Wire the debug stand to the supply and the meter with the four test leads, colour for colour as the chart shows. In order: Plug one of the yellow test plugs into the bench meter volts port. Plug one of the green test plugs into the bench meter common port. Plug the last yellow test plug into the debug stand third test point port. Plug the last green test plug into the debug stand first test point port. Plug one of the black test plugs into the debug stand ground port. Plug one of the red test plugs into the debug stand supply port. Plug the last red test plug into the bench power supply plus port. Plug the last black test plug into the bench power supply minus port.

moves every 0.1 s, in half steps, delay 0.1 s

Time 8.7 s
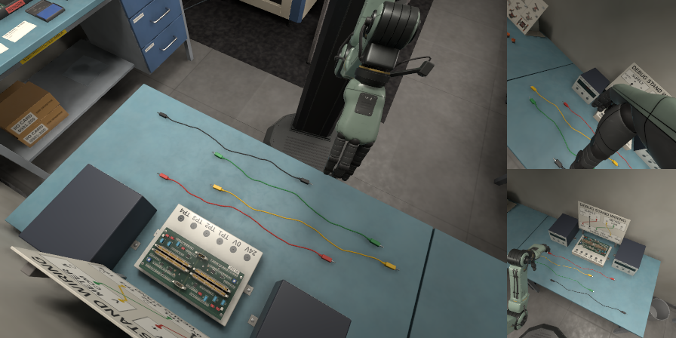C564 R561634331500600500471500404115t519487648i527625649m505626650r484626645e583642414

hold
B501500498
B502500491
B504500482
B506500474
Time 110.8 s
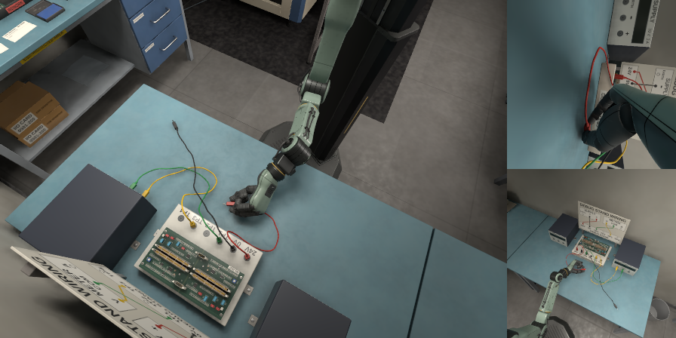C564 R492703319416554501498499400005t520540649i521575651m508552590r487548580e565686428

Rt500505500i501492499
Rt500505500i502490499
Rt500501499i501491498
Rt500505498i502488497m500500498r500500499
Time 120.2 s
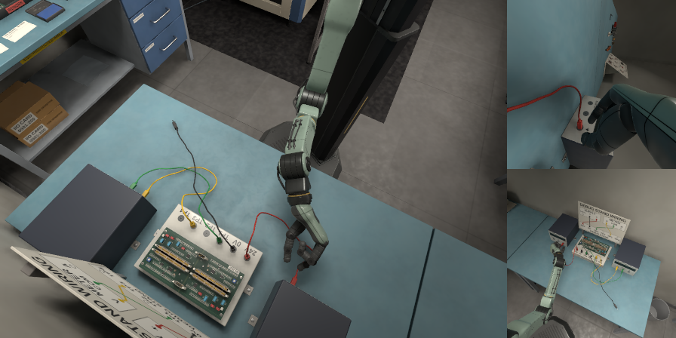C564 R535686275455552427585500448010t520536648i521577650m508553588r486548580e558679406

R449458566500538500500m500500501
R447458565500540500500
R445458565500538500500
R443458565500538500500
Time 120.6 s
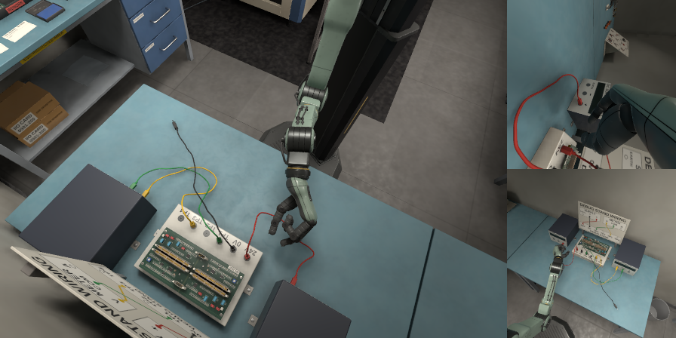C564 R523677291438552442568499427010t520536648i521577650m508553589r486548580e560683415

R443460563500538500500
R443464563502540500500
R441466565502540500500
R439470565500540500500
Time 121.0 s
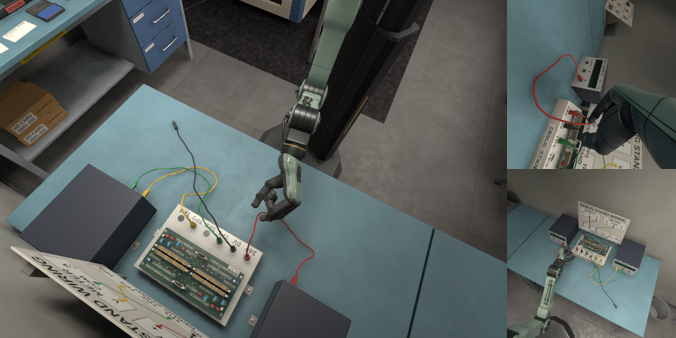C564 R508667308423553464542499409010t520536648i521577650m508553589r486548580e561684419

R437474565500538500500
R435480568500538502500
R435486568502540502500
R435492568502540500500
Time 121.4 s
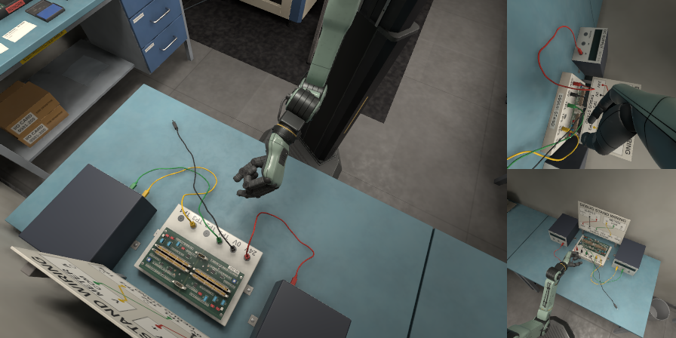C564 R496663321417553484518499402010t520536648i521577650m508553589r486548580e561684421

R435498568500538500500
R433504568500538500500
R434510570502540500500
R435516568502540500500
